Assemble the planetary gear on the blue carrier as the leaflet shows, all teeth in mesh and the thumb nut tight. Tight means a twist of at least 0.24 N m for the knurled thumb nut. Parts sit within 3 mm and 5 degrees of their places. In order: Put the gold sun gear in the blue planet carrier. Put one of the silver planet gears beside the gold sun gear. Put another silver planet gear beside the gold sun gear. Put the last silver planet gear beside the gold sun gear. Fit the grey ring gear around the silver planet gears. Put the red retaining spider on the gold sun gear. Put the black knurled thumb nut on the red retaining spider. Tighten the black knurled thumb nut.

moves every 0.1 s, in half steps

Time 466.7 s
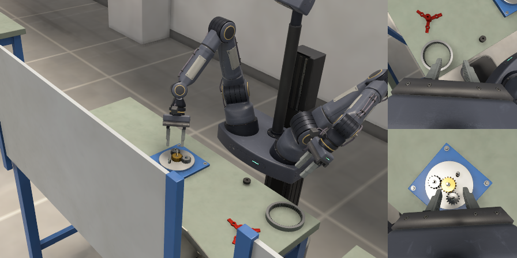C532 R495785661497588453400500505052e539680727 L611764598443582494488500599048e692702663

R483478412496514501500
R476502401496516501500
R474512397494516501500
R469516402494516501500
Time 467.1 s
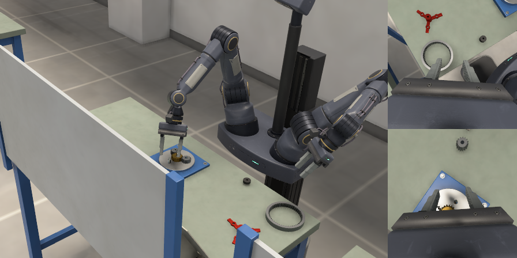C532 R491785643493587451401500514060e542684712 L611764598443582494488500599048e692702663

R465518403494514501500
R459522404494514501500
R457524406496514501500
R455522407496512501500
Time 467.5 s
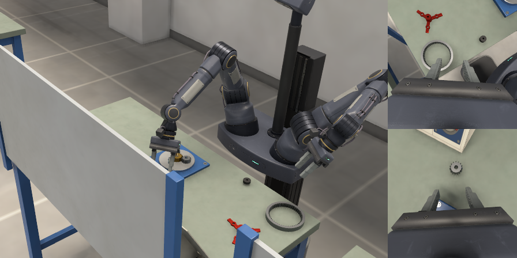C532 R482790620487586450403500525060e540695694 L611764598443582494488500599048e692702663

R456516409496512501500
R462516422496510501500
R474520442
R483518467
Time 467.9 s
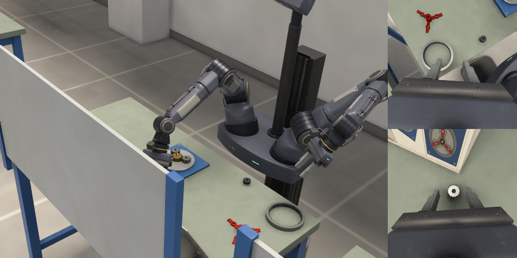C532 R475794605484585450405500530060e537708682 L611764598443582494488500599048e692702663

R491510487
hold
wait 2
R500498502
R500500502
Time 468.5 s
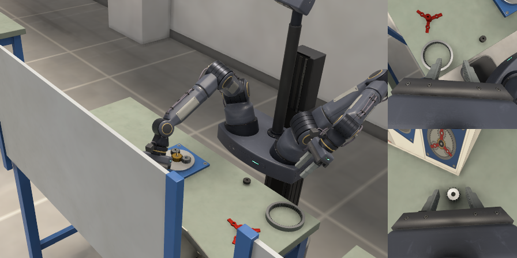C532 R475795604484585449405500530060e536710680 L611764598443582494488500599048e692702663

R500514502
R498530502
R498538502
R498530502498502500460
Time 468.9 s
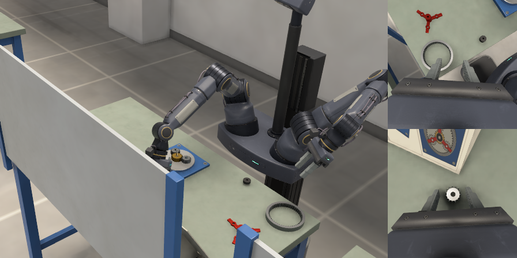C532 R474800604484585449405500530060e535712679 L611764598443582494488500599048e692702663

R501518504500500500460
R500506502500500500460
hold
R498500502498500500460
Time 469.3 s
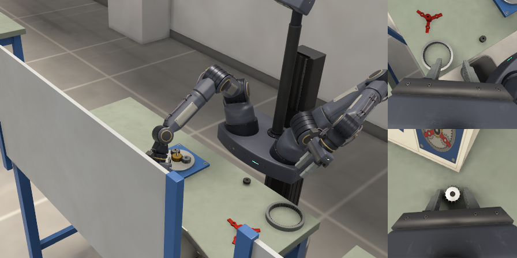C532 R474803604484585449405500531042e534713679 L611764598443582494488500599048e692702663

R500498502498500500460
R501498504500500500490
R501498504500500500490
R500498502500500500490
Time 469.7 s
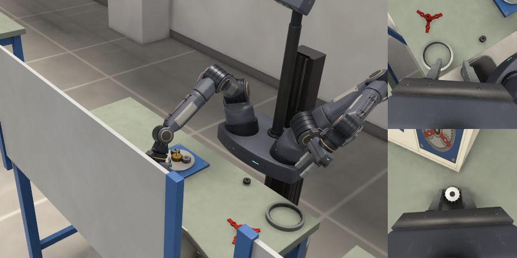C532 R475803604484584449405500531040e534713679 L611764598443582494488499599048e692702663

hold
hold
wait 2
R501472504
R502446510500502500500
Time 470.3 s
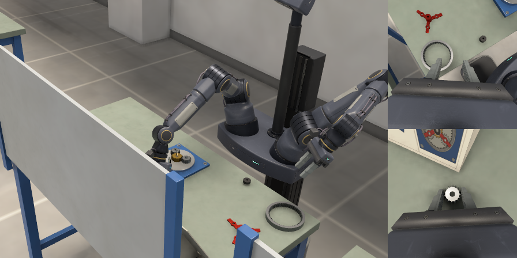C532 R475801604484585449405500531040e535712679 L611764598443582494488499599048e692702663

R512440538500508500500
R520454571500512500500
R526466591500516500500
R529472598500518500500
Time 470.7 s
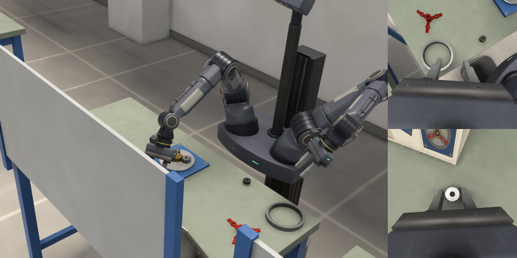C532 R478791616480584450408500538040e541700688 L611764598443582494488499599048e692702663

R532478602500518500500
R532482602500516500500
R532486602502514500500
R533490597502510500500
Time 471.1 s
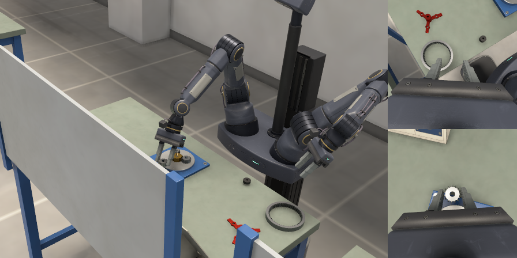C532 R484788634474584452412500548040e548688701 L611764598443582494488499599048e692702663

R528496582502506500500
R523500565
R514500538
R505500515
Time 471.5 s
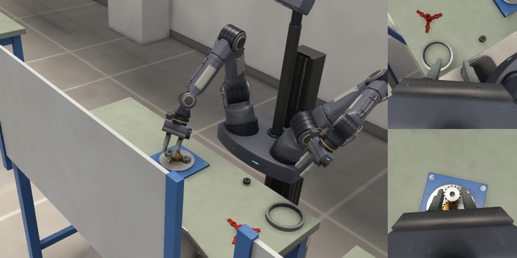C532 R490787649473584454414500551040e549682712 L611764598443582494488499599048e692702662

hold
hold
R498512502
R498526502
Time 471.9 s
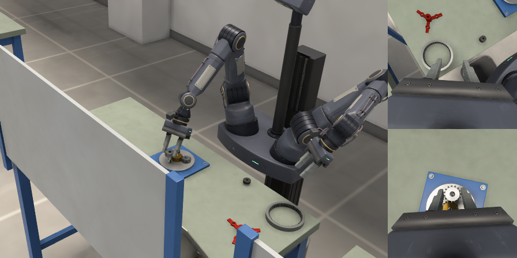C532 R490788650473585454414500551040e548682711 L611764598443582494488500599048e692702663

R498532502
R500530502498500500500
R501528504
R498526502
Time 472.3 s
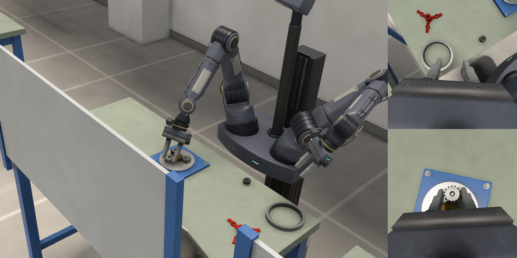C532 R490794650472584454414500551040e541684711 L611764598443582494488500599048e692702663

R500516502
hold
hold
R500502502502500500510
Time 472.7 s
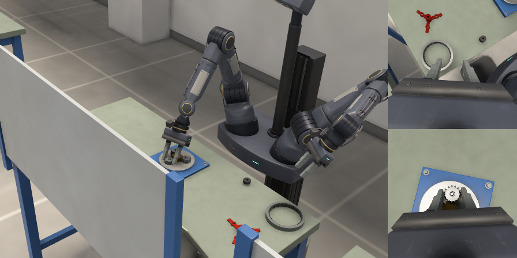C532 R490797650472584454414500551040e538685712 L611764598443582494488500599048e692702663

R500502502502500500508
hold
hold
R498494502 L500502502498498500487
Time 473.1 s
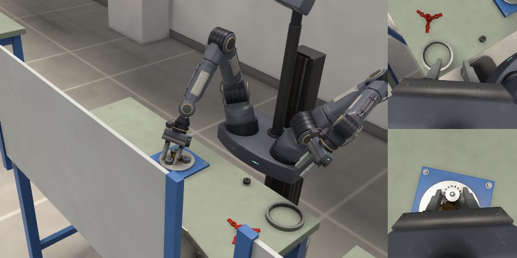C532 R490797650472585454414500551048e539685711 L611764598443582494488500599048e692702663

R500466502 L498516492500490500500
R499438506498500500500 L497530482500480498500
R500424531496498501500 L495538476501472496500e470472492
R496430562494496503500 L497536476501466494500e464468493
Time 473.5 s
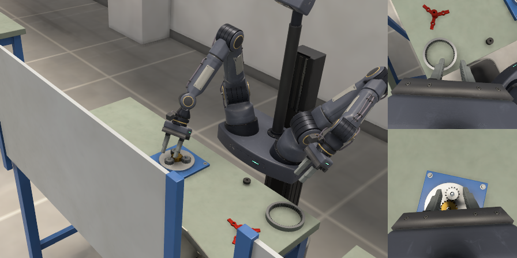C532 R490787652472584453414500551048e548681715 L610769595445583487476499597035e688698662

R495444589489490506500 L499536476501462494500
R497460600485484507500 L501534475501464494500
R495464609485480507500 L502536471503462493500
R496464605487478507500 L504534469503462493500
